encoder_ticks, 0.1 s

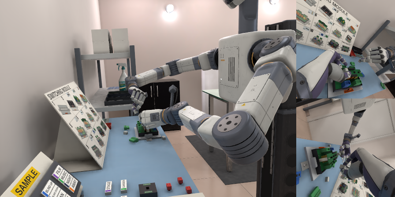R joints 74 64 -88 91 -24 65 45, 509 -201 111, 33 63 -71, -58 73 37, 2, tips 16 34 124, 16 58 125, 7 45 64, -10 42 57, -22 41 52. L joints 53 35 -87 120 -11 -39 147, 467 -95 91, 6 -93 -36, -100 -5 -3, 11, tips 15 -28 125, 15 -65 125, 6 -43 74, -10 -40 66, -21 -39 60. Torso joints 635. Base. Camera 560 860 351, -11 -98 -18, -99 12 -6
2888,2777,1048,3085,1775,2786,2565,2,16,34,124,16,58,125,7,45,64,-10,42,57,-22,41,52,2652,2443,1059,3410,1925,1602,3719,11,15,-28,125,15,-65,125,6,-43,74,-10,-40,66,-21,-39,60,635,0,0,2048

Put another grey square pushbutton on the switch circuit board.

2901,2749,1060,3063,1726,2889,2475,0,17,42,122,17,50,123,7,45,63,-11,42,57,-22,42,51,2652,2443,1059,3410,1925,1602,3719,11,15,-29,124,15,-65,126,6,-44,74,-10,-40,66,-21,-39,59,635,0,0,2048
